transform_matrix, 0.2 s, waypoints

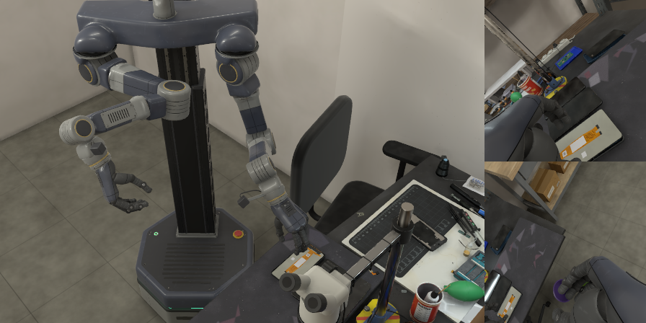R 516 -19 1086, -19 83 -52, 68 -27 -68, 21, tips 15 29 124, 21 65 125, 4 64 125, -12 65 122, -28 67 109. L 482 365 858, 8 7 -99, -71 -70 -11, 50, tips 15 -14 124, 24 -80 126, 7 -79 125, -10 -40 66, -21 -39 59. Camera 1492 278 2074, -75 -3 -66, -2 100 -2
right matrix: 0.708 0.682 -0.187 0.516 0.484 -0.274 0.831 -0.019 0.515 -0.678 -0.524 1.086; gripper: 0.021; thumb: 0.015 0.029 0.124; index: 0.021 0.065 0.125; middle: 0.004 0.064 0.125; ring: -0.012 0.065 0.122; little: -0.028 0.067 0.109
left matrix: 0.699 -0.711 0.078 0.482 -0.715 -0.695 0.072 0.365 0.003 -0.106 -0.994 0.858; gripper: 0.050; thumb: 0.015 -0.014 0.124; index: 0.024 -0.080 0.126; middle: 0.007 -0.079 0.125; ring: -0.010 -0.040 0.066; little: -0.021 -0.039 0.059

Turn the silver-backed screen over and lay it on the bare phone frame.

right matrix: 0.707 0.682 -0.187 0.516 0.484 -0.275 0.831 -0.019 0.515 -0.678 -0.525 1.086; gripper: 0.020
left matrix: 0.705 -0.706 0.061 0.485 -0.709 -0.703 0.054 0.370 0.005 -0.082 -0.997 0.845; gripper: 0.070; thumb: 0.015 -0.003 0.124; index: 0.024 -0.091 0.126; middle: 0.007 -0.091 0.125; little: -0.020 -0.039 0.060
